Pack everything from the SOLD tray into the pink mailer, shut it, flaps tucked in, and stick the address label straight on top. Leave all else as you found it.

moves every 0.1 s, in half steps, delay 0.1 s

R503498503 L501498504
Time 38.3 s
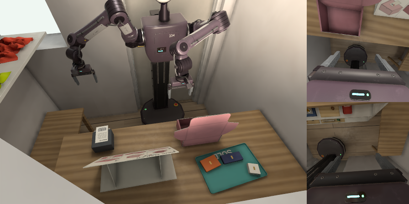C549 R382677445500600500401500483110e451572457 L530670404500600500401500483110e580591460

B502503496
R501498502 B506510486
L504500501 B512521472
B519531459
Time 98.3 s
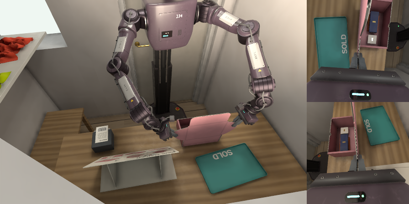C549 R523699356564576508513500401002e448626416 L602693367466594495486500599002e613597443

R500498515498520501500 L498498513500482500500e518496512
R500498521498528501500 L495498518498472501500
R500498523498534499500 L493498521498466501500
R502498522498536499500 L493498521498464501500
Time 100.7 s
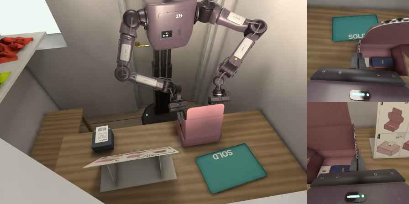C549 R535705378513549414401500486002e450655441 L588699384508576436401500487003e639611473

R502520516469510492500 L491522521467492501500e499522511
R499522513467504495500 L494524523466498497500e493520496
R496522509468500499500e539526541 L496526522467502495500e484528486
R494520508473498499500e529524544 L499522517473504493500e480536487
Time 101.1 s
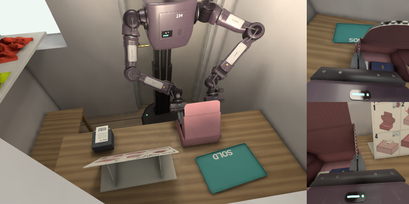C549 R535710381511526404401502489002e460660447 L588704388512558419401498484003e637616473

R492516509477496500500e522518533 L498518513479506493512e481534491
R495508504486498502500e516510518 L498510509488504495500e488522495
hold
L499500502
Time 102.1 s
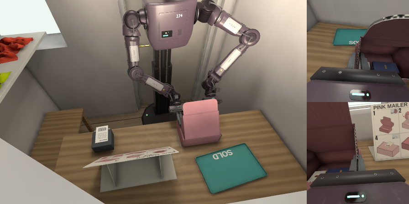C549 R535712382513516402401500487002e463663452 L588706390512549414401500486015e635620472

R496500499
hold
hold
L493486527e508506521
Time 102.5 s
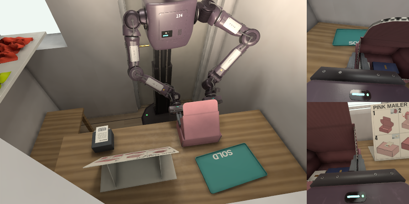C549 R534713381513516402401500487002e463663452 L588706389512549414401500486015e635620472

L491470550499502498500e521506546
L501456556503510495500e536490567
L511446547507518490500e544466581
L521446529510526485500
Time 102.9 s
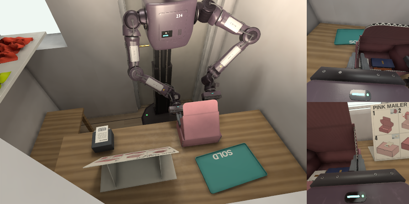C549 R534713381513516402401500487002e463663452 L587701397510550414401501490015e639620481

R498498501 L526452509512530482500
L524454497512532482500
L521454492514532484513
L515452487514530484500
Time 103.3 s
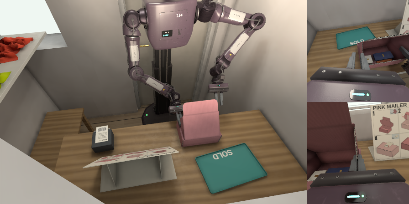C549 R534713381513516402401500487002e463662452 L593688400496558418402516515015e648605499

L511452480513530482528
L504452472513532482500
L499454467514530484521
L491460467513530482500
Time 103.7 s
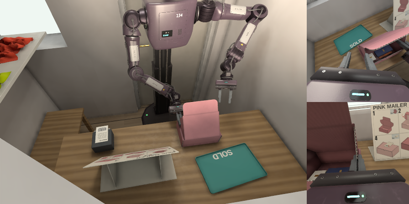C549 R534713381513516402401500487002e463662452 L596679396487565425410525537043e648600501

L481466470513530482500
L472476475513530482500
L460486478513530482500e488478429
L451494483513530482500
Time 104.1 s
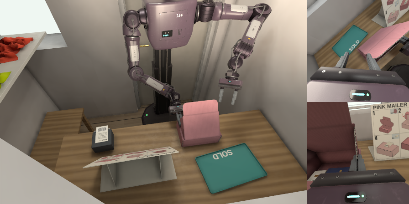C549 R534713381513516402401500487002e463663452 L591672388480576438427531561056e647595488

L446500486513530482500
L444502487513530482500
L444502487513530482500
L442504487513530482500
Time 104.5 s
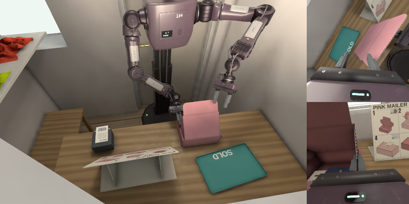C549 R534713381513516402401500487002e463663452 L582672385478583449446533577056e642592476

L442504487514530484500
L445502489514532484500e446478428
L447504490512530482500
L452510499510526485500
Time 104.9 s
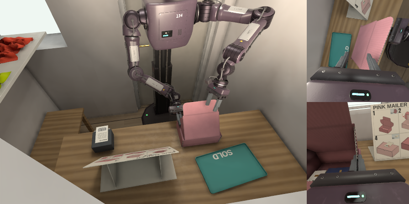C549 R534713381513516402401500487002e463663452 L568673381480592465474529592056e629587456

L460518513509520489500
L475528530504510493500
L487538541
L496550538
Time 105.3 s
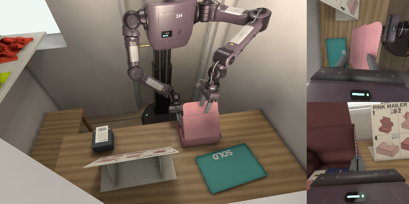C549 R534713381513516402401499487002e463663452 L561678385483595472487526596056e625588452

L498560528
L500566508502500501500e491528490
L500564492507500502500
L501552481517500501500
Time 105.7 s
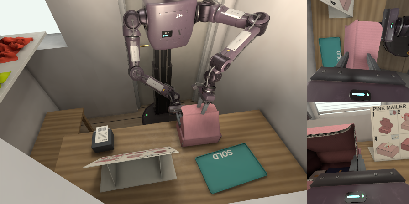C549 R534713381513515402401499487002e464663452 L561690388482595473487525596056e623594451

L502542479528500502500
L503528480535500505500
L504520484535500505500
L503516489528498502500
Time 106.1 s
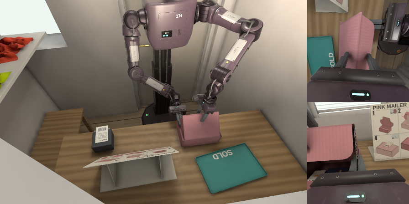C549 R534713381512516402401499487002e463663452 L561697384480598492487506599058e615597444

R501496502498498499512 L502516493521498502500
hold
L501510502504500501500
hold
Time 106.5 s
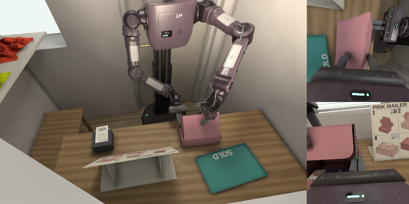C549 R534713381512516402401499487009e463663452 L561699382478597507487490599058e605599439

hold
hold
hold
hold
R499500502
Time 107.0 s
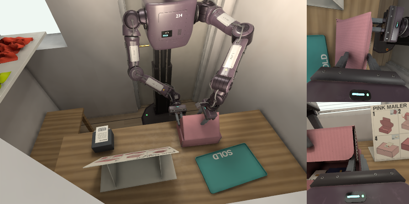C549 R534712381513515402401500487014e463663452 L561699382478597507487490599058e605599439

R499502502
hold
hold
hold
R497494526499502498500e498508521
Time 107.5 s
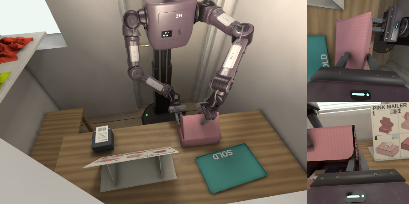C549 R534713381513515402401499487014e463663452 L561699382478597507487490599058e605599439

R490490551500504500500e489516543
R472488556501500510500e465516543
R453486547501496518500e440508536
R437488528501492525500e422498526
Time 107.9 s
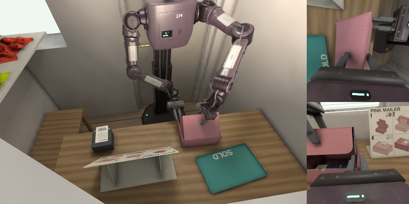C549 R528710392512517402401493487014e455666461 L561699382478597507487490599058e605599439

R429490512502488530500e410488521 L501504502
R420492504503486532500e403478524 L501510502493502498500
R414494504502486530503e399470527 L499518504482504497500
R408494505502486530500e402458513 L498524507474504497500
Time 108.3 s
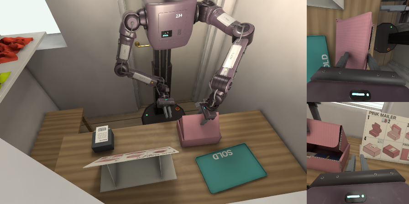C549 R511709394517523404407470477014e434661466 L561701382480598501488496599057e608600440

R406492506501486533504 L496526509470504498500
R403494503501486533500 L496526509468502499500
R401496503503486532500 L499526511468500499500
R402494505502486530500 L499524513475500499500
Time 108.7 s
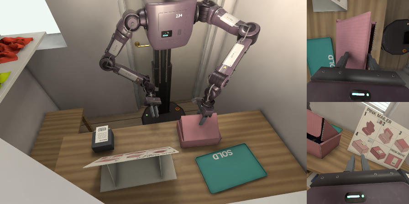C549 R489708394521530407421449466018e413647466 L560706384482596479490520598057e617602446

R402494505502486530503 L499522513483500499500
R402496505503486532500 L498522515498500501500
R402496505503486532500 L499524519516500504509e485506490
R402494505503488532500 L498524521528500504500
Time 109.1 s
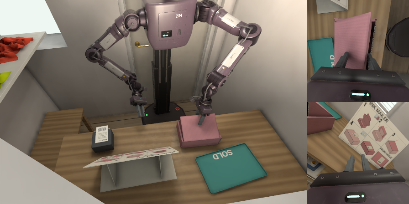C549 R470707395522536410438434458021e402633465 L560710386482595474490524597059e620604448

R402494505503488532503 L498522523532500503517
R402494507502486530500 L499520525532500503500
R402494507502486530500 L501516518526500503500
R402494505503486532500 L502520514520500503500
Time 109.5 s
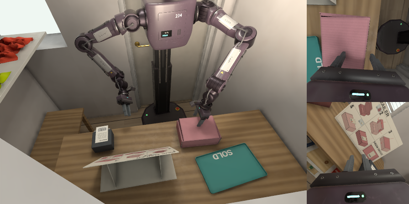C549 R445706396522545413463422450024e393611465 L559715390480598497490501600076e612606443

R402494507503486532503 L503520510513500501500
R402494507503486532500 L502514508
R402492507503486532500
R402492507503488532500 L502504506502498501500
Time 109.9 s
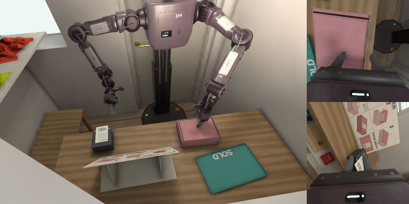C549 R425705397520551416486417446027e391600465 L559717391479598502490496599076e609608442

R405494504502488530503
R424496503503490524500
R449494504503492518500
R476496505
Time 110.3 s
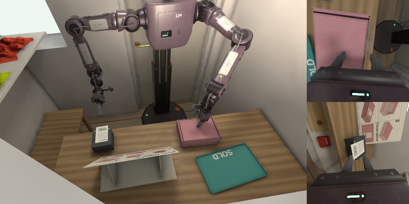C549 R406704398516557419508418444030e391591465 L559717391479598502490496599076e609608442

R494498502
hold
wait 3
R503496503
R505496503
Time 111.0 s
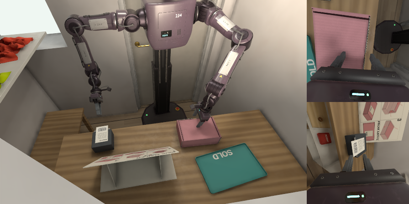C549 R404704398515558420510418443030e391590465 L559717391479598502490496599076e609608442

hold
R503498503
hold
hold
R503506497492500500500 L504484505
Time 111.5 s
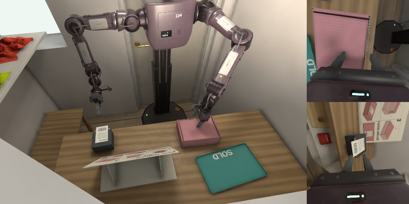C549 R405704398515558420510418443030e391590465 L559717391479598502490496599076e609608442

R504518493483500499500 L507462502500500500475
R501528489474500497500 L517444480493500496500
R502532487469500494500 L531440464486500494460
R504536486467500493500 L544450450479500491460e513462502
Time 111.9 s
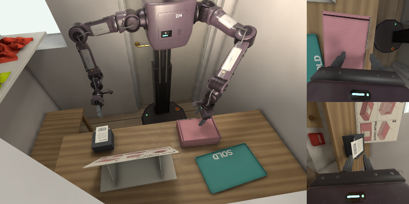C549 R405709396516545412508411456030e391601466 L562709388481598498490500599076e612604443

R504534486467502495500e532618503 L552464443476500490460
R508528483474502497500 L545476452481500493460
R507522475480500497495 L531484468486500496460
R505516474489500499500 L516492485493500496461
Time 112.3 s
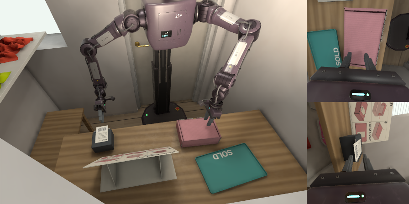C549 R406717391518523404504403478030e399628467 L572701376487598483490516598036e616597445

R506508471494500500492 L506496498
R506504469
R507506473
R504502486
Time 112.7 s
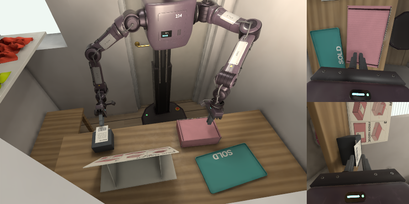C549 R407718384518520404504402480022e401633466 L573701376488598482491517598000e616597445

R503498497
hold
R501498504500500500478
hold
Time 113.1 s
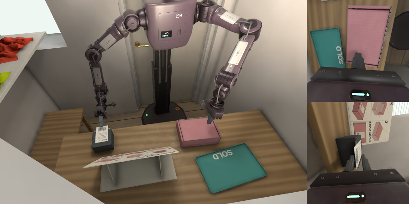C549 R407719383518520404504402480022e402633466 L573701376488598482490517598000e616597445

hold
hold
R502498501
hold
